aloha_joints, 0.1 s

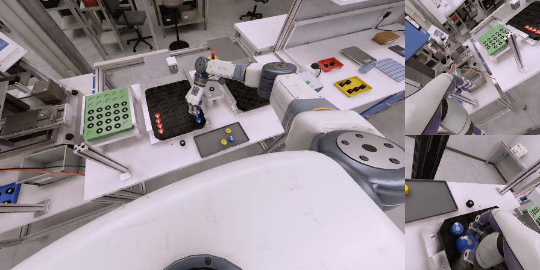R joints 68 31 -86 58 -65 82 75, 556 -184 946, -1 -1 -100, -57 82 0, 22, tips 16 28 124, 24 66 125, 5 65 125, -10 42 56, -22 42 51. L joints 136 15 72 132 73 95 31, 163 495 1257, 0 0 -100, -100 0 0, 96, tips 15 12 123, 21 -106 124, 4 -106 125, -13 -107 122, -28 -104 102. Torso joints 844. Base. Head -23 62. Camera 109 -26 1537, 43 -19 -88, -39 -92 0
[2.375, 0.260, 1.262, 2.305, 1.277, 1.663, 0.539, 1.00, 0.015, 0.012, 0.123, 0.021, -0.106, 0.124, 0.004, -0.106, 0.125, -0.013, -0.107, 0.122, -0.028, -0.104, 0.102, 1.192, 0.549, -1.509, 1.015, -1.132, 1.423, 1.306, 0.23, 0.016, 0.028, 0.124, 0.024, 0.066, 0.125, 0.005, 0.065, 0.125, -0.010, 0.042, 0.056, -0.022, 0.042, 0.051, 0.844, 0.000, 0.000, 0.000, -0.404, 1.078]

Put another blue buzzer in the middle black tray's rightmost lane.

[2.375, 0.261, 1.262, 2.305, 1.277, 1.663, 0.539, 1.00, 0.015, 0.012, 0.123, 0.021, -0.106, 0.124, 0.004, -0.106, 0.125, -0.013, -0.107, 0.122, -0.028, -0.104, 0.102, 1.169, 0.590, -1.477, 1.041, -1.122, 1.237, 1.539, 0.08, 0.017, 0.047, 0.118, 0.023, 0.057, 0.123, 0.005, 0.055, 0.122, -0.011, 0.042, 0.056, -0.022, 0.042, 0.051, 0.844, 0.000, 0.000, 0.000, -0.401, 1.077]
